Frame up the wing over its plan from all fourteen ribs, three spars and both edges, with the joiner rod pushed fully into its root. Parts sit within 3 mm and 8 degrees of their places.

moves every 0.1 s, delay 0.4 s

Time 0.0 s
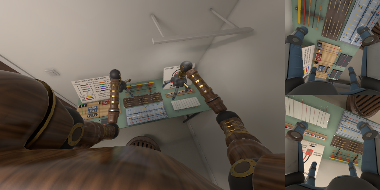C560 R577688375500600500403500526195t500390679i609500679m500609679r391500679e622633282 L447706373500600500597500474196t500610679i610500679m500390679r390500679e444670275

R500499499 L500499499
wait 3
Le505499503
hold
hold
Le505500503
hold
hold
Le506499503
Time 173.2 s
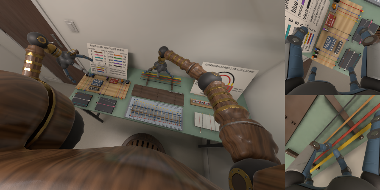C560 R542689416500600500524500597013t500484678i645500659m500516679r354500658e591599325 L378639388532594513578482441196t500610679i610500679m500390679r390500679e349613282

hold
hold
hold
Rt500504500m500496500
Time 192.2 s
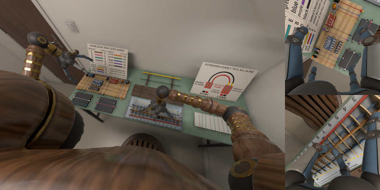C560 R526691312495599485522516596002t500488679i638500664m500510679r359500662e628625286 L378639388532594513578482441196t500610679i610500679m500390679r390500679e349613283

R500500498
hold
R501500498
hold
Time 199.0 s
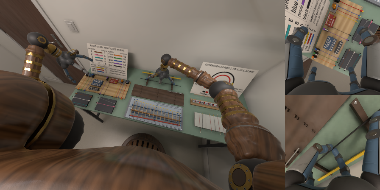C560 R546692399500600500524500597001t500490679i641500662m500510679r360500663e608606315 L378639388532594513578481441196t500610679i610500679m500390679r390500679e349613282

R496495472502501499500e514504490
R494499461503501499500i498500502r501500500e519507485
R492499453504500499500r501500501e520510482
R491499448504500499500e519513480
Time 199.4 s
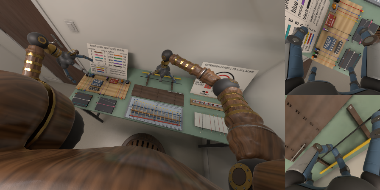C560 R545682398500600501524499597001t500490679i640500662m500510679r359500662e611601316 L378639388532594513578481441196t500610679i610500679m500390679r390500679e349613282

R490500446504501499500e516513481
R490500447504501499500e513512483
R490500447504501499500m500498499r500500499e510512484
R490501447504501498500e507512485
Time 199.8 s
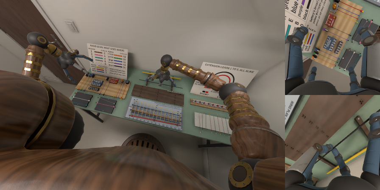C560 R542681382502600506525494597001t500490679i637500665m500510679r362500664e619604309 L378639388532594513578481441196t500610679i610500679m500390679r390500679e349613282

R491500446504501498500e505511487
R490502446504500499500r499500500e503512488
R490504447504500498500e500514490
R491507452503501498500e497514492
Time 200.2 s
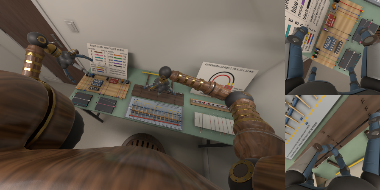C560 R537680360503599514526486595001t500490679i636500665m500510679r363500665e627610300 L378639388532594513578481441196t500610679i610500679m500390679r390500679e349613283

R492512458502501499500e496514492
R495512468502500499500t500502499r498500499e496511494
R497509479e496507497
R499505488500500500500
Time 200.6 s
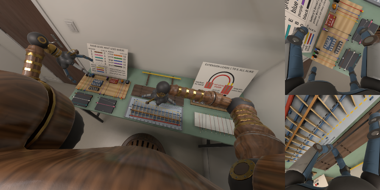C560 R533681337506598521526478594001t500490679i636500665m500510679r362500664e629615294 L378639388532594513578481441196t500610679i610500679m500390679r390500679e349613283

R500502495
hold
hold
hold
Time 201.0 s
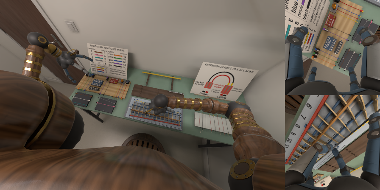C560 R530686323507597525527474593001t500490679i636500665m500510679r361500664e628620291 L378639388532594513578481441196t500610679i610500679m500390679r390500679e349613283

R500504497
R499509495500500499500
R499509495
R500507497
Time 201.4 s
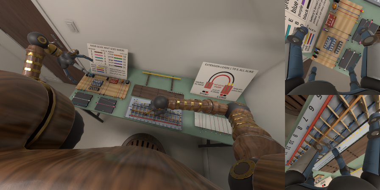C560 R530687322507597525527474593001t500490679i636500665m500510679r362500664e628621290 L378639388532594513578482441196t500610679i610500679m500390679r390500679e349613283

R500504498
R499501499
R498500500
R497500500
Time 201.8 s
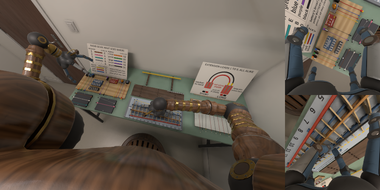C560 R529690321508597524527474593001t500490679i636500665m500510679r362500664e627622290 L378639388532594513579482441196t500610679i610500679m500390679r390500679e349613283

R498500499501500501500
R500501499501500502500
R502502499
R502501499500500501500
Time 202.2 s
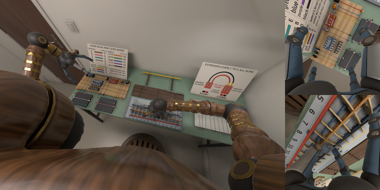C560 R529691321508597524527474593001t500490679i636500665m500510679r362500664e626623290 L378639388532594513579482441196t500610679i610500679m500390679r390500679e349613283

R501500498
R500500497
R500501496
R500500496
